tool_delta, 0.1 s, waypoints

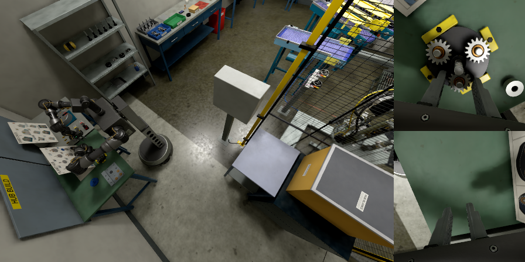R -1382 1269 555, 0 100 0, -65 0 -76, 24. L -1167 1353 374, -9 100 -1, -8 0 100, 43. Base. Camera 2245, -8 90 43, 100 9 0

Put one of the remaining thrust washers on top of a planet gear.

R500500500 L502500481500500500501
